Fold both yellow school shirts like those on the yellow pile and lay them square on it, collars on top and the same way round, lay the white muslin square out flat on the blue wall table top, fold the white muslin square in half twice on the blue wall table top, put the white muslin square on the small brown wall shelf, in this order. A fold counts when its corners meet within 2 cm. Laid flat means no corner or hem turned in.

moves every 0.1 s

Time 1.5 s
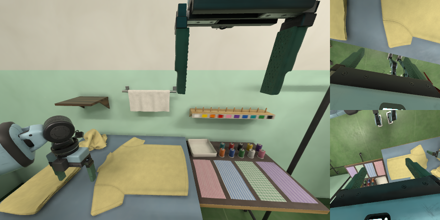C520 R527509289499600500400499504110e589491263 L423598327500600501600501497110e375555266 E502520

hold
E502502
E506506
E508507
hold
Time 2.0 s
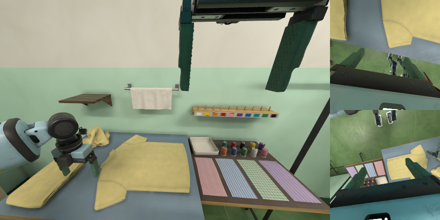C521 R528508288499600500400499506110e590491261 L425598328500600501600501495110e376554269 E503521

hold
hold
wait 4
R505511502500500500496
R511522504500500500492
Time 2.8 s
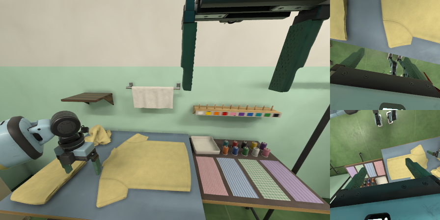C521 R530510289499600500400499507107e592492261 L426597329500600501600500494110e377554270 E504522

R515528506
R516531506500500500496
R517535507e525515502
R518537507500500500496e525516501
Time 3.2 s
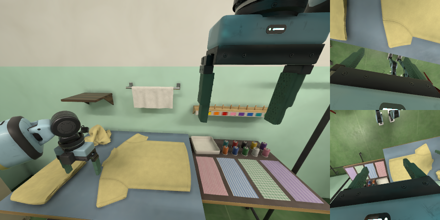C521 R536524291500600500400500507098e602498263 L425597329500600501600500494110e376554270 E504522

R520539507e526520502
R521542508500500500496e525523503
R522543509e525523501
R522543508500500500496e524523500
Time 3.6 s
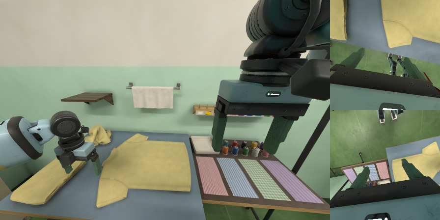C521 R545542295500600500400500507090e613508264 L425597329500600501600500494110e376554270 E504522

R522543508e523525500
R521544508500499500496e521525499
R521544509e519524498
R521542508500500500496e518523497
